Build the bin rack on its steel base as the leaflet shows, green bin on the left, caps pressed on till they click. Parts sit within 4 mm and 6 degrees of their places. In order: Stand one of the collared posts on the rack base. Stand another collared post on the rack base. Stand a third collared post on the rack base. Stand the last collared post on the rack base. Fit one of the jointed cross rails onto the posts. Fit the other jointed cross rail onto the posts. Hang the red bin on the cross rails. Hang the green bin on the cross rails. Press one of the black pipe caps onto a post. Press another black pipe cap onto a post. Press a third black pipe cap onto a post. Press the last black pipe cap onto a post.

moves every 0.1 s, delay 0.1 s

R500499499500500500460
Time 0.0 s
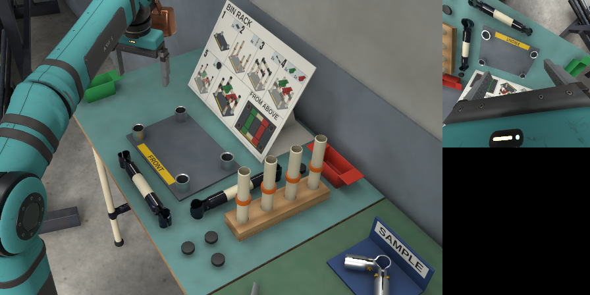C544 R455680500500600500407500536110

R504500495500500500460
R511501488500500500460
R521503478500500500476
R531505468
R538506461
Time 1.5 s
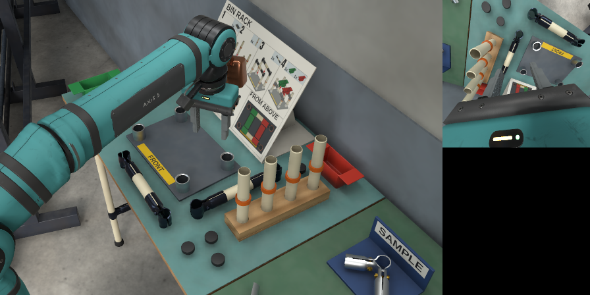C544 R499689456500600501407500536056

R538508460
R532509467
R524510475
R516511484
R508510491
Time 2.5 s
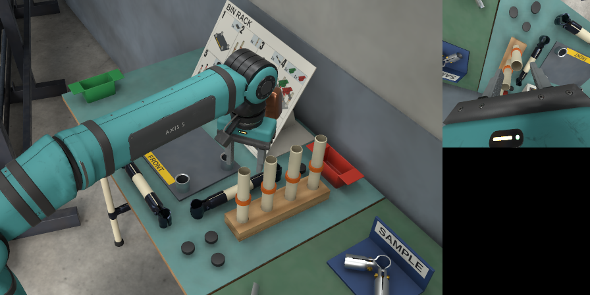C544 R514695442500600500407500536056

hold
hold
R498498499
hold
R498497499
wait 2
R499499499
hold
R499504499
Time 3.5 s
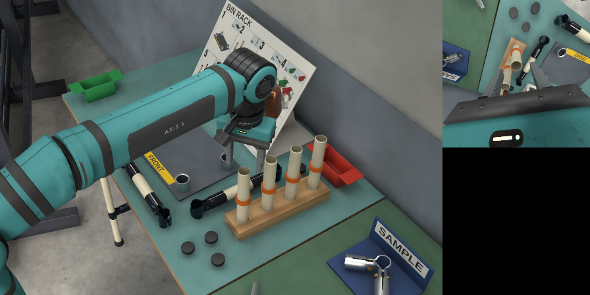C544 R513695442500600500407500536056

R499511500
R499519501
R499525501
R499525500
R499522499
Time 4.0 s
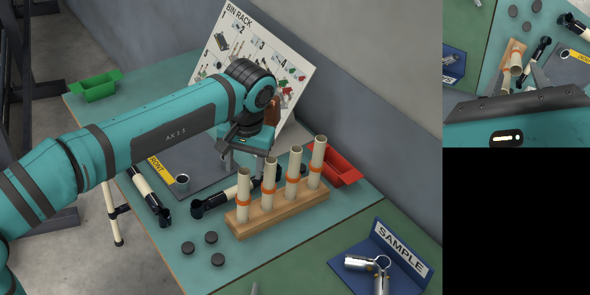C544 R513703443500600500407500536056

R499516499
R499511499
R499506500
hold
hold
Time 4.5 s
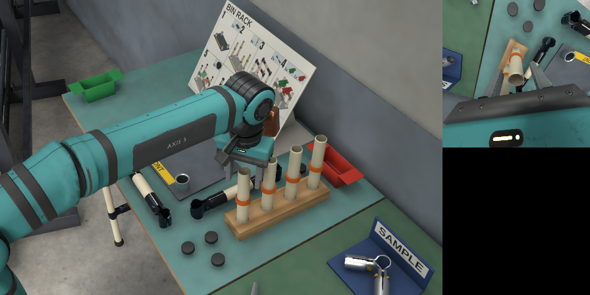C544 R513708443500600500407500536056

R499499499500500500460
R499499499500500500460
R499499499500500500460
R499499499500500499469
hold
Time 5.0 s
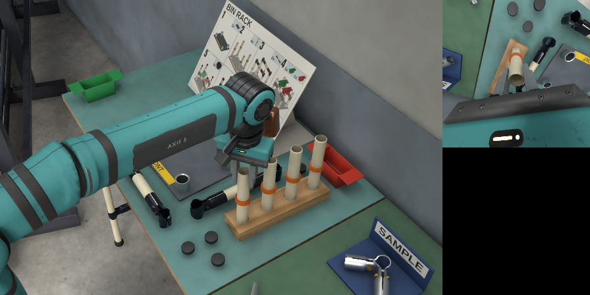C544 R513708443500600500407500536027

hold
hold
R500490500
R500480500
R499470500
R496467502
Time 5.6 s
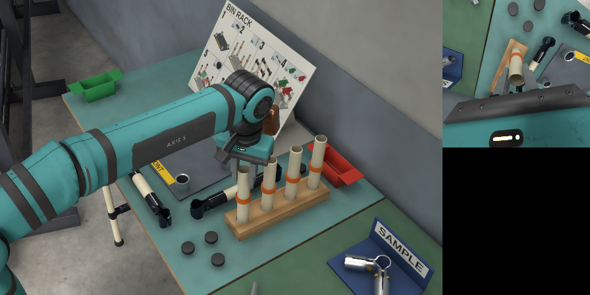C544 R514705443500600500407500536027

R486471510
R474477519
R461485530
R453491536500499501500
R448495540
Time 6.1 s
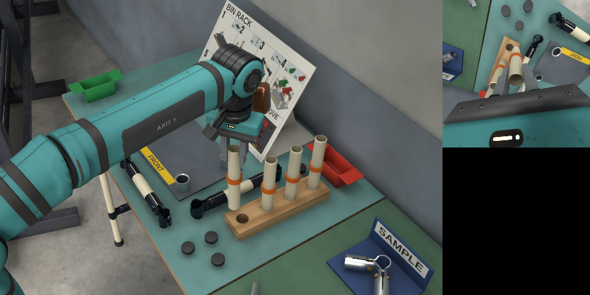C544 R504695450501600500407501536027

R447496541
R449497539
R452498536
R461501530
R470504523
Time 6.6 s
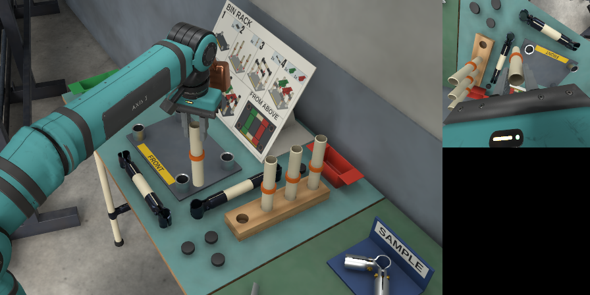C544 R483694467500600500406500535027

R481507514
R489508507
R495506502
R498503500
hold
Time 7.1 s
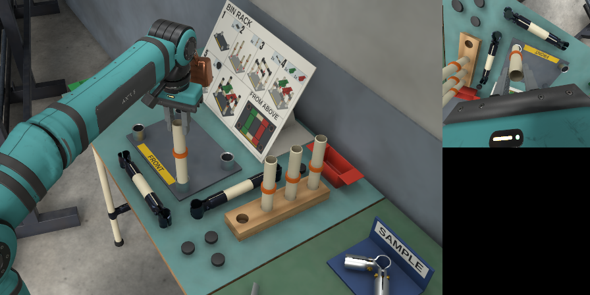C544 R476696472500600500406500535027

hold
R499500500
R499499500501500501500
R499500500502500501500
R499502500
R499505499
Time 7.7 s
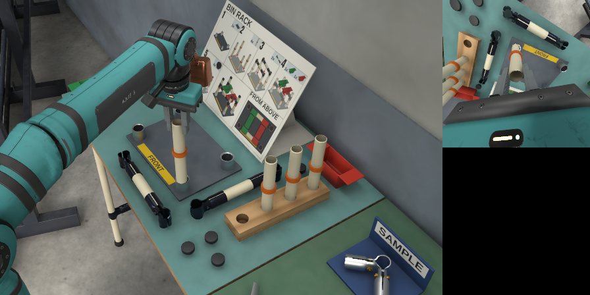C544 R476696473500600501406500535027

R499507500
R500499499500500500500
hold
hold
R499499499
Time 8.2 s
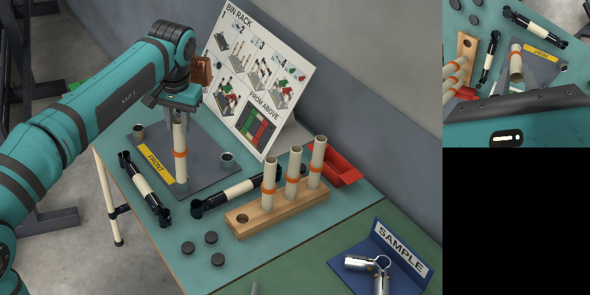C544 R476696473500600501406500535027

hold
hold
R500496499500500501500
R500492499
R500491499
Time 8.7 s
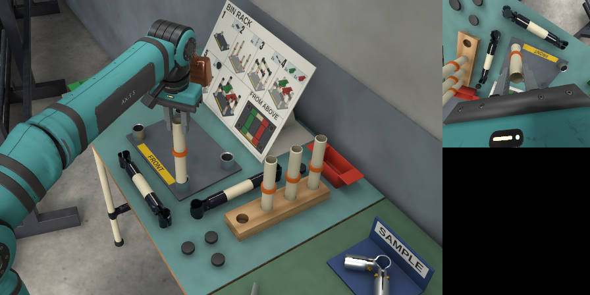C544 R476696473500600501406499535027

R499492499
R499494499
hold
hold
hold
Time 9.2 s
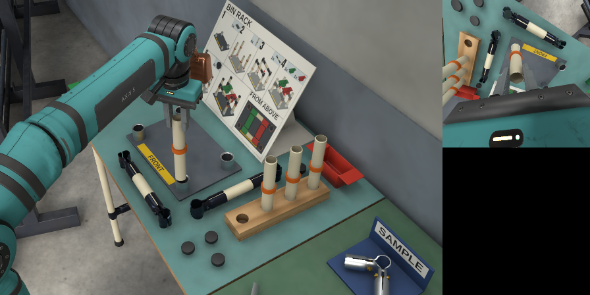C544 R476694473500600501406499535027

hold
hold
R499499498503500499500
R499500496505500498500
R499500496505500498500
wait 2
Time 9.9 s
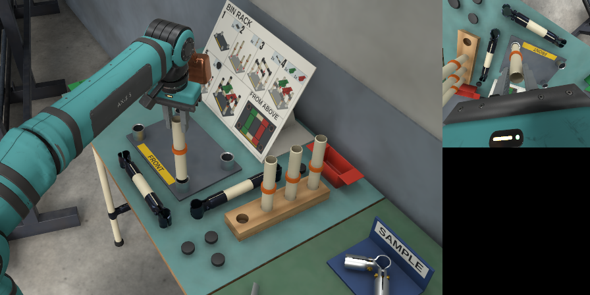C544 R476694472501600506406499535027

hold
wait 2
R499501498
R499503498
R499505498
R500505499
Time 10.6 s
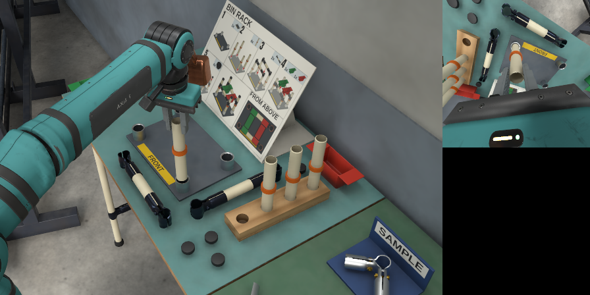C544 R476696472501600506406499535027

R500506499
R500506499
R499506499
R499505499
R499505499
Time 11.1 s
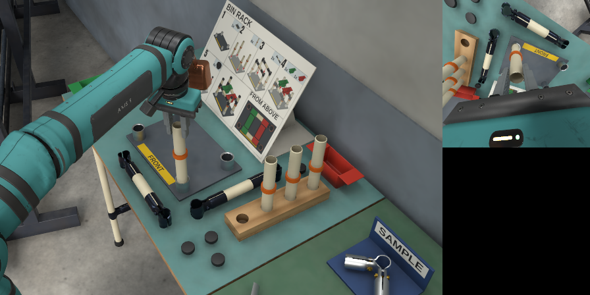C544 R476699472501600506406499535027

R499505499
R500506499
R500506500
R500506500
R499506499
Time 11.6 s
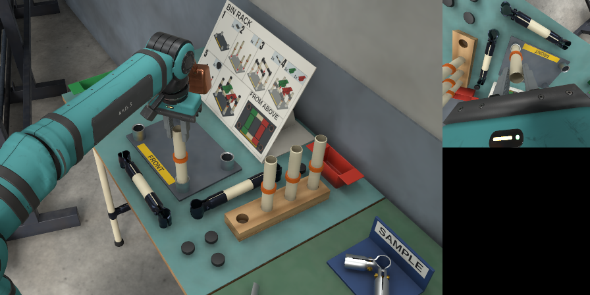C544 R476702472501600506406499535027

R499506499
R499505499
R500505499
R500505499
hold
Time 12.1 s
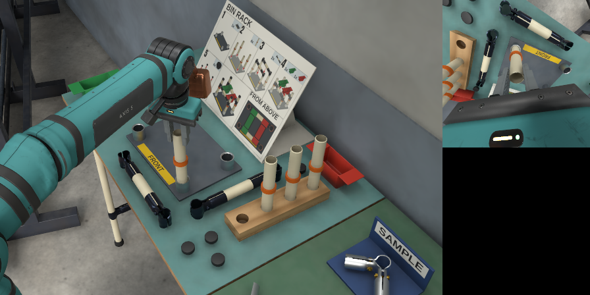C544 R476705472501600506406499535027

R499501499
hold
hold
R499499499501500500500
hold
hold
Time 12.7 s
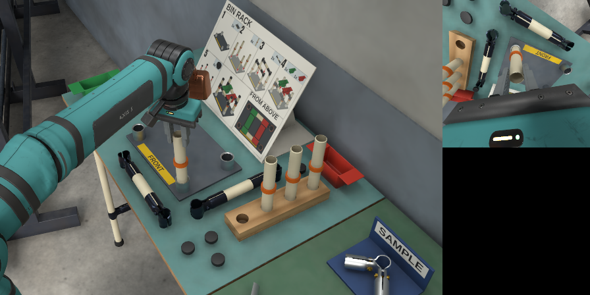C544 R476705472502600506406499535027

R500500499500500500514
hold
hold
hold
R499496499
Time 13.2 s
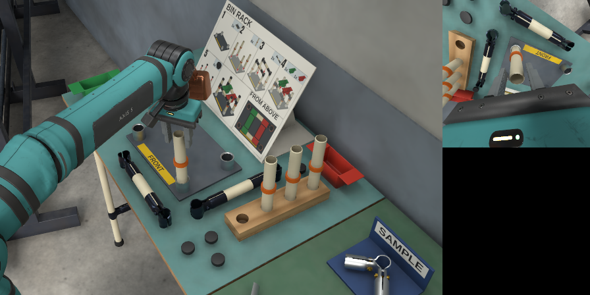C544 R476706472502600506406499535041

R499487500
R500477500
R501468499
R505465498500501500515
R518471496
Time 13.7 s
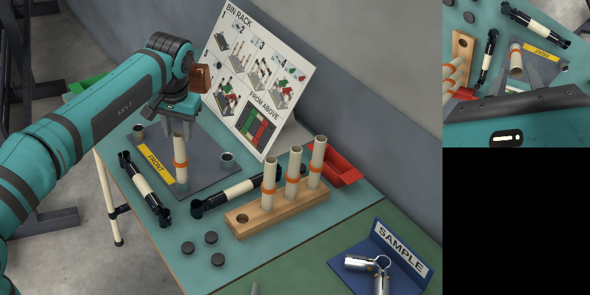C544 R476698472502600506406499535042

R533480494500502500500
R548490491499503500500
R558496489498504500500
R563499488498505501500
R564500487498506501500
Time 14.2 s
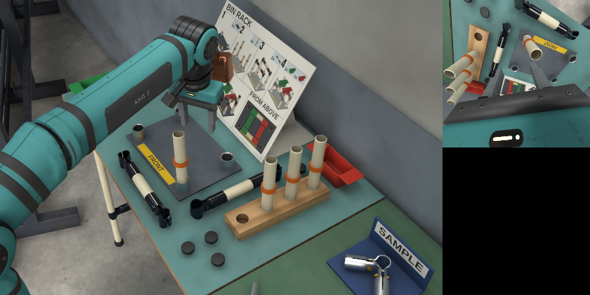C544 R494691469501600505408499539056

R564500487498506500500
R564499487498506500500
R564500488498506500500
R563500488498506500500
R560501488498505500500
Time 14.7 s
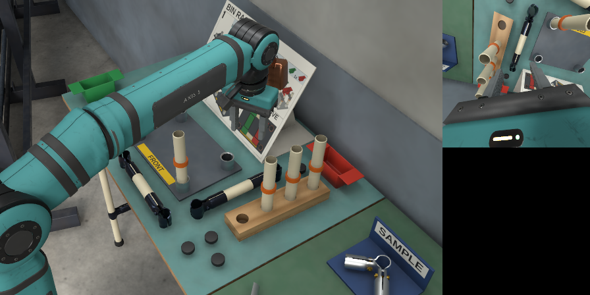C544 R522692464500600503412499547056

R554501489498504500500
R543504491
R531507494499502499500
R518508496
R509508497
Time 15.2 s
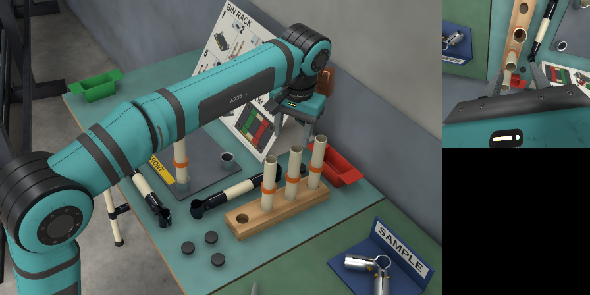C544 R542694460500600501414500552056

hold
R500501499
hold
hold
R498510500
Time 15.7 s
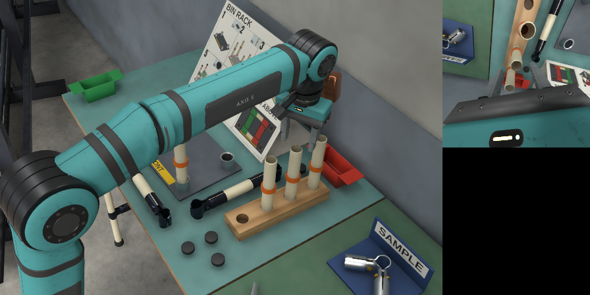C544 R544696460500600500415500552056

R498521499500499500500
R499529499
R499529499
R499523499
R498515499
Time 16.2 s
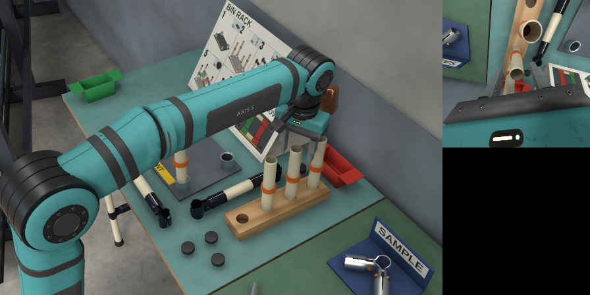C544 R544707460500600500414500551056

R499507500
hold
hold
R499499499499500500460
R498498499499500500460
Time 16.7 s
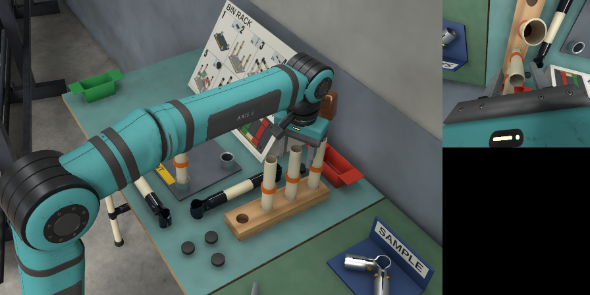C544 R544709460500600500414500551049

R498498499500500500460
R499498499500500500472
R499498499
hold
hold
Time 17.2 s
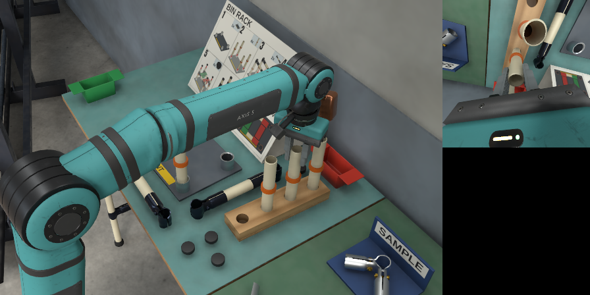C544 R544709460500600499414500551027

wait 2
R499489500
R499479500
R498468500
R496462503
R487462512
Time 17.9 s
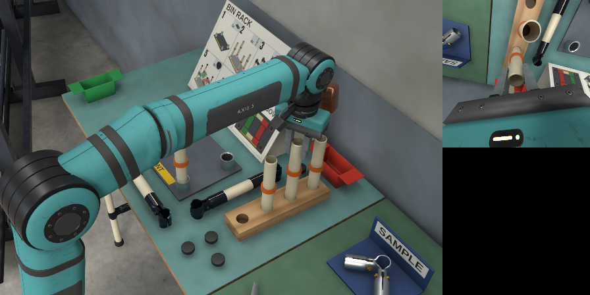C544 R544700460500600499414500551027

R477467524
R466476537
R458484545
R454491549
R453496550
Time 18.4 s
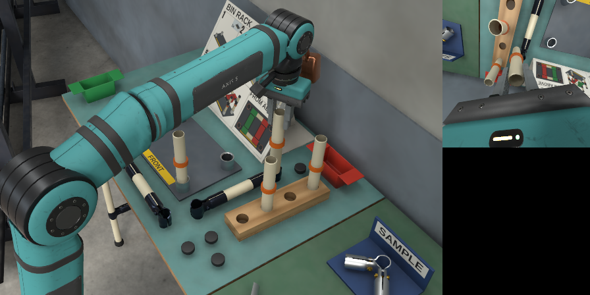C544 R530691475500600499414501551027

R453499551
R453501551
R453502551
R453502551501500500500
R453501551
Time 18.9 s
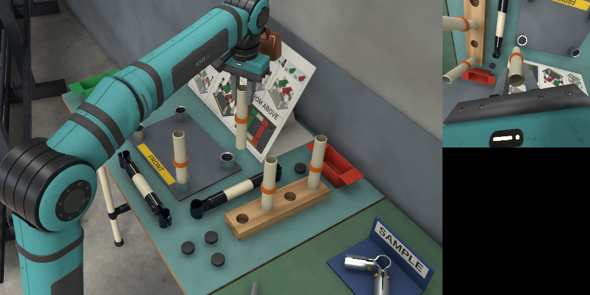C544 R510691498500600499414501551027

R453501551
R453501551
R453502551
R453501551
R454502551
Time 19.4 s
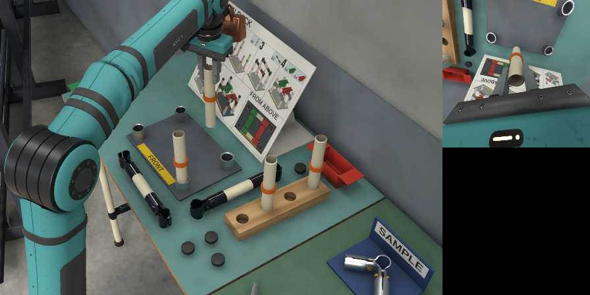C544 R490692521501600500414501551027

R456502549
R459503545
R465505537
R473507528
R484508517
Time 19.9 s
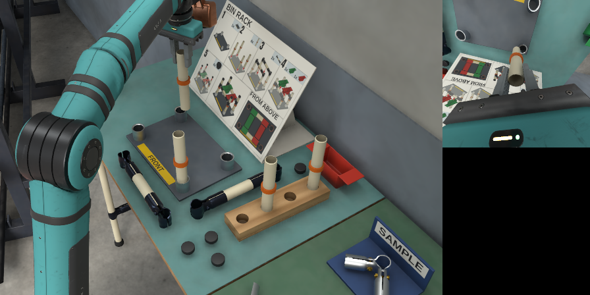C544 R473695539500600500414501551027

R491508508
R497505502
hold
hold
hold
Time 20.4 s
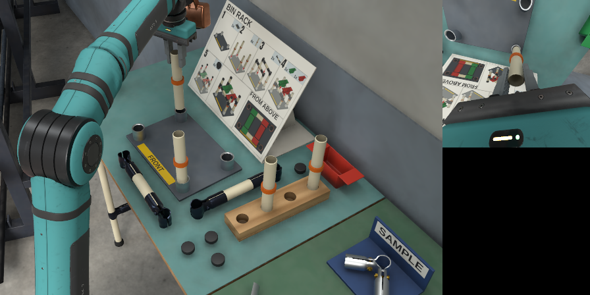C544 R471697542500600500414500551027

hold
hold
R501498499
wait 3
R500499498
R501501498
R501503499
R501505499
